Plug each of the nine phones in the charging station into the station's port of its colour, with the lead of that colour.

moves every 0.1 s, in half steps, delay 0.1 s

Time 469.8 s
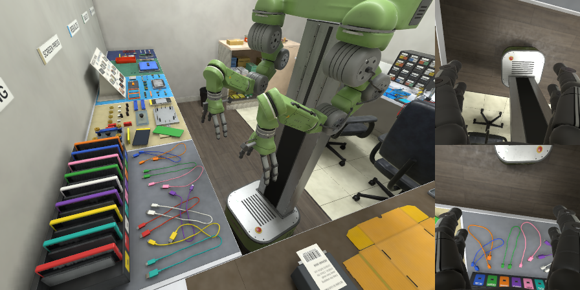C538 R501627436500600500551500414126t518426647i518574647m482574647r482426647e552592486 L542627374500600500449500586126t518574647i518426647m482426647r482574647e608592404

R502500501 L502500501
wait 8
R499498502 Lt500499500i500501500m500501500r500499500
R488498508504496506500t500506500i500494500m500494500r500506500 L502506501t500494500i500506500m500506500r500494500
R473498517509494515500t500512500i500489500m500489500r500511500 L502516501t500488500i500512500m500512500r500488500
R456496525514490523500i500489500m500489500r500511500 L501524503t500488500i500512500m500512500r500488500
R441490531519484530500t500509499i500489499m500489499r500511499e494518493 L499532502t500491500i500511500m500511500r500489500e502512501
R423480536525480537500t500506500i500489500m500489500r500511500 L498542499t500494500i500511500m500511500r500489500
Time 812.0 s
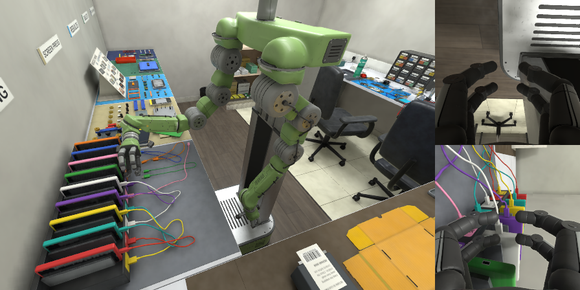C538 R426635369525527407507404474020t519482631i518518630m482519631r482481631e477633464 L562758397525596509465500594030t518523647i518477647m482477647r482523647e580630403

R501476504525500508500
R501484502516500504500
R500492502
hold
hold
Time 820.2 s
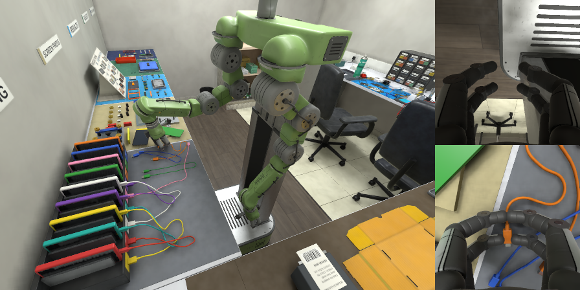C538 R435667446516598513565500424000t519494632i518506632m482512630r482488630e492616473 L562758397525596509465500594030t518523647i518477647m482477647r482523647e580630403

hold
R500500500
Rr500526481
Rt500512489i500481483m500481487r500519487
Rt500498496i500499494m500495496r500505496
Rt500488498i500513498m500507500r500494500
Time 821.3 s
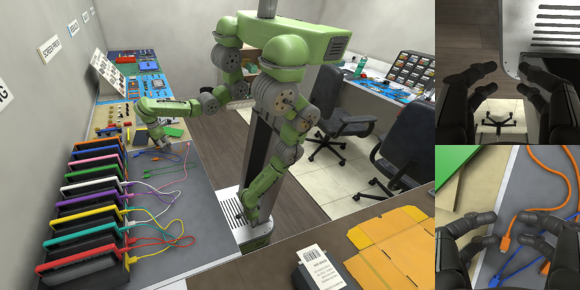C538 R435667446516598513565500424025t519479630i518520630m482521630r482479630e493616473 L562758397525596509465500594030t518523647i518477647m482477647r482523647e580630403

R500498500t500501500m500499500r500501500
hold
hold
R502496500
R500490500
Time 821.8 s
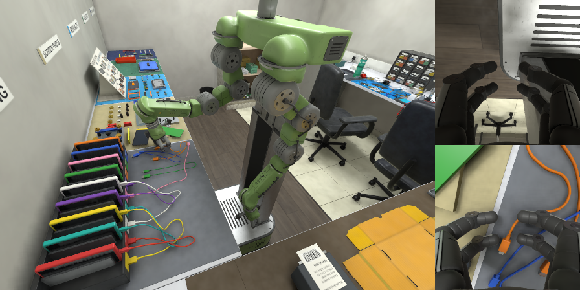C538 R435667446516598513565500424024t519480631i518520630m482520631r482480630e493616473 L562758397525596509465500594030t518523647i518477647m482477647r482523647e580630403

R499484498
R499478485500504502500
R500474467497508503500
R500476440494512507500
R499482418494516509500
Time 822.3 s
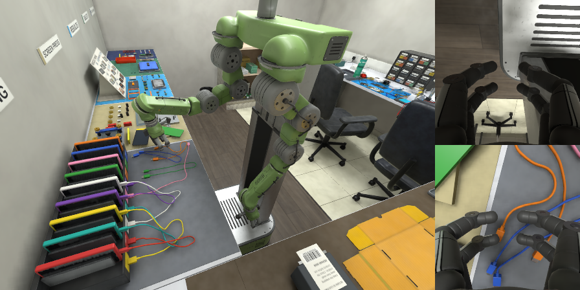C538 R435662441514598511562500422024t519480631i518520630m482520631r482480630e492613472 L562758397525596509465500594030t518523647i518477647m482477647r482523647e580630403

R499490403493520511500
R500494397491520512500
R501492393490520514500
R501492395490522514500
R499494401490522514500
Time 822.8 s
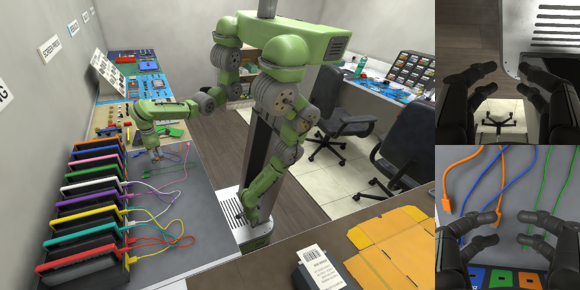C538 R434659413505600503547501412024t519480631i518520630m482520631r482480630e488611463 L562758397525596509465500594030t518523647i518477647m482477647r482523647e580630403

R499494411493518513500
R500494432496512509500
R500496457496508507500
R500498482
R500498498498502501500
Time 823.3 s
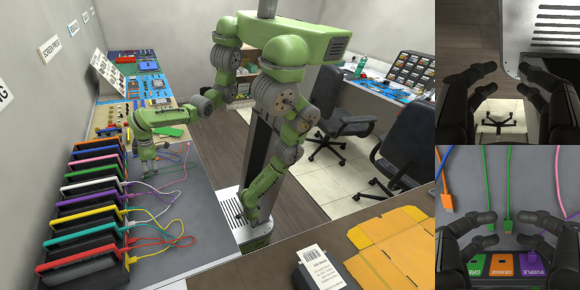C538 R434658395496600499535501406024t519480631i518520630m482520631r482480630e486610453 L562758397525596510465500594030t518523647i518477647m482477647r482523647e580630403

hold
R500500502
hold
R500502500
R501514502504500501500
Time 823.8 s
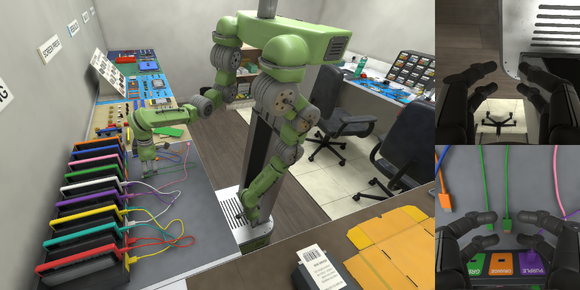C538 R434658395496600499535500406024t519480631i518520630m482520631r482480630e486610452 L562758397525596510465500594030t518523647i518477647m482477647r482523647e580630403

R501528502509502504500
R502538500511502505500
R500540500509502504500
R500532502
R500520502
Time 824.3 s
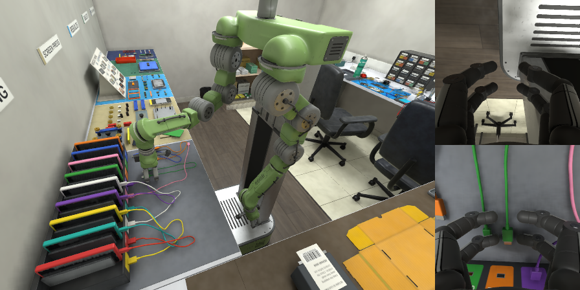C538 R434667395493600507533508406024t519480631i518520630m482520631r482480630e486612450 L562758397525596510465500594030t518523647i518477647m482477647r482523647e580630403

R500508502500500500500
R501502502
Rr500499501
Ri500500501
Rt500502500i500498501m500497500r500502501
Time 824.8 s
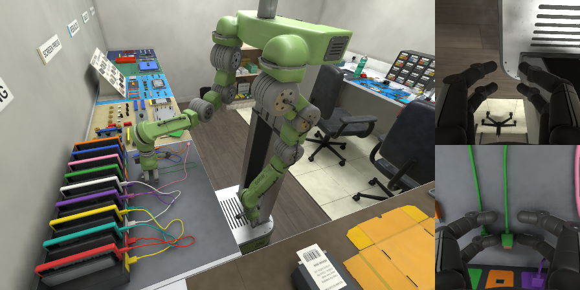C538 R433669395493600507533509406024t519480631i518520630m482520631r482481630e486613450 L562758397525596510465500594030t518523647i518477647m482477647r482523647e580630403

Rt500505500i500496501m500495500r500504501
Ri500495500m500495500
Rt500504500i500495500m500495500r500505500
Rt500503500i500495500m500495500r500505500
Ri500495500m500498500r500500499
Rt500503500i500495500m500500499r500499500
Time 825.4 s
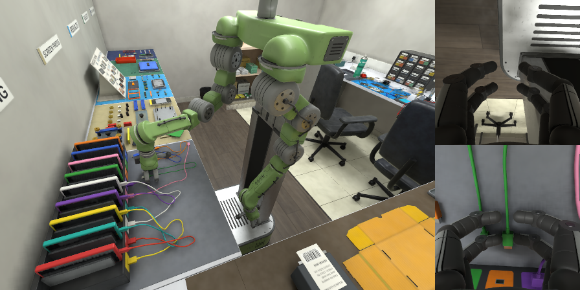C538 R433669395493600507533509406013t519486631i518515630m482515631r482485631e486613450 L562758397525596510465500594030t518523647i518477647m482477647r482523647e580630403

Rt500503500i500495500m500500499
Rt500504500i500495500
Rt500504500i500495500
Rt500504500i500495500
Rt500504500i500495500
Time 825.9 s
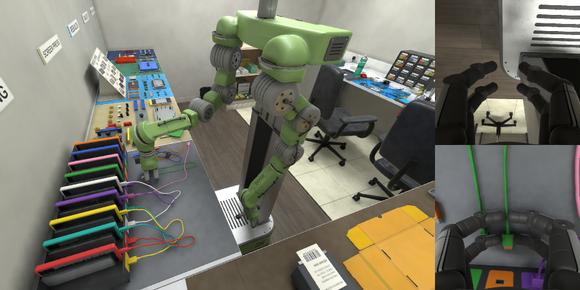C538 R433669395493600507533509406001t519491631i518508630m482515631r482485630e486613450 L562758397525596510465500594030t518523647i518477647m482477647r482523647e580630403

Rt500504500i500495500
Rt500504499i500494500
Rt500503496i500493496m500494497r500506497
Rt500511491i500483488m500483491r500517491
Rt500517486i500475479m500475484r500526483
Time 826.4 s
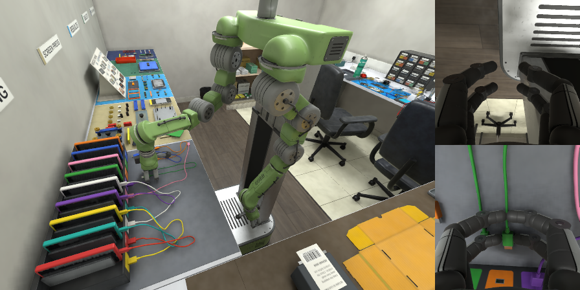C538 R434668395493600507533508406000t519492632i518506632m482515630r482484631e486613450 L562758397525596510465500594030t518523647i518477647m482477647r482523647e580630403

Rt500518485i500474477m500474481r500526481
Ri500474478r500526482
hold
Rt500517486
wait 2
R503494503
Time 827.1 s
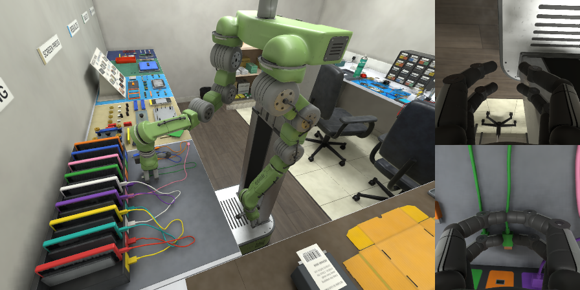C538 R433669395493600507533509406000t519493630i518505630m482514630r482486630e486613450 L562758397525596510465500594030t518523647i518477647m482477647r482523647e580630403

R507486504
R511468505498500501500
R513450505496500501500
R515424506487498503500
R517404506478498505500
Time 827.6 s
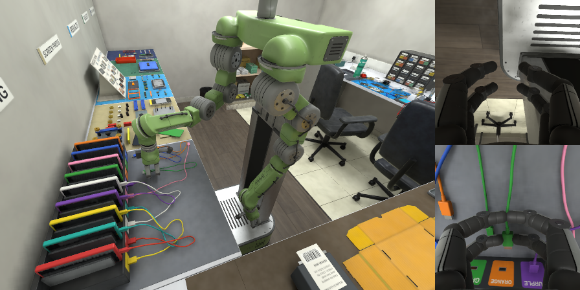C538 R436660396492600504533506406000t519493630i518505630m482514630r482486630e488612452 L562758397525596510465500594030t518523647i518477647m482477647r482523647e580630403

R523388508470498505500e524492539
R527378509461494507500e525504541
R529376509459492509500e522512538 Le497500505
R529374509458492510500
R528376505458490510500
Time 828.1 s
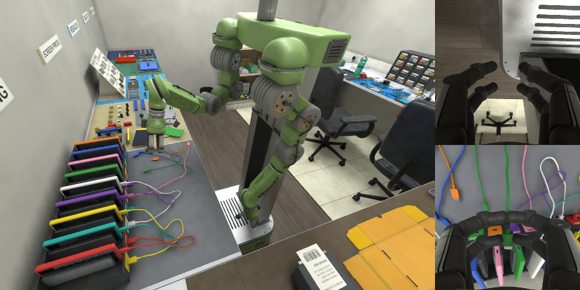C538 R442629396485594471538478410000t519493630i518505630m482514630r482486630e494611462 L562758397525596510465500594030t518523647i518477647m482477647r482523647e581630404

R528378505458488512500
R528378503458484512500
R528380503458484512500
R528378503460482511500
R528378503465482508500
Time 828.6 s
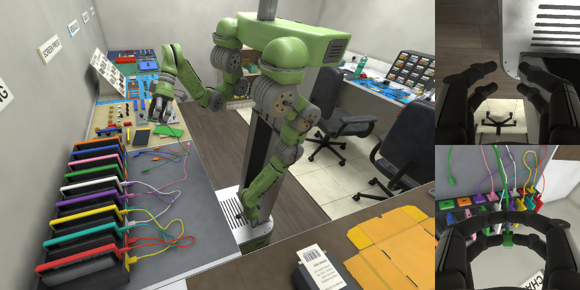C538 R450596396481574435553452430000t519493630i518505630m482514630r482486630e498609469 L562758397525596510465500594030t518523647i518477647m482477647r482523647e580630404

R526376502466482506500
R526376502466480506500
R528374503470480505500
R528374503472480504500
R528374505475480500500
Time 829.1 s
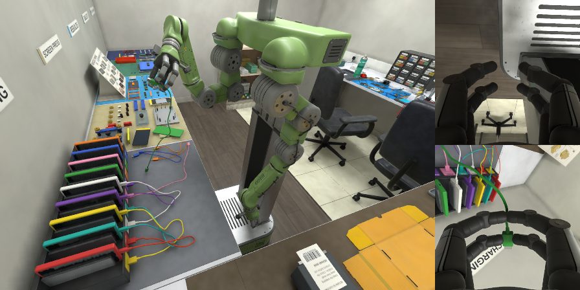C538 R458561396491550414566439457000t519493630i518505630m482514630r482486630e487603466 L562758397525596509465500594030t518523647i518477647m482477647r482523647e580630404

R527374507478482499500
R527380507482486498500
R523394506484488496500
R518422502489492495500
R512450503493494496500
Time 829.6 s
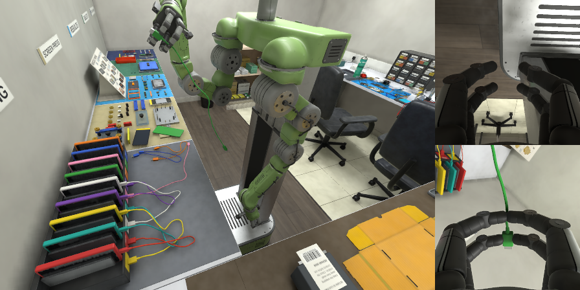C538 R465529398504535406570432478000t519493630i518505630m482514630r482486630e473585462 L562758397525596510465500594030t518523647i518477647m482477647r482523647e580630404

R506476501
hold
hold
R502500500
hold
